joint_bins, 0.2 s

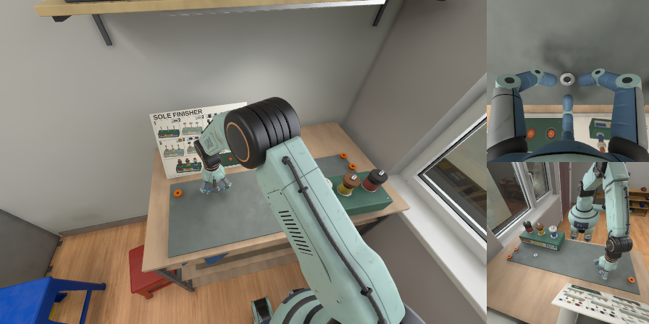R joints -22 48 85 -4 41 -36, 514 217 831, -1 0 -100, 49 87 0, 36, tips 0 -26 132, 23 13 132, -22 13 132. Torso joints 286. Base. Camera 47 194 1534, 63 -13 -76, -21 -98 0

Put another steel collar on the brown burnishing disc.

128 133 126 128 126 132 65 128 128 128 128 128 128 128 128 128 128 128 128 128
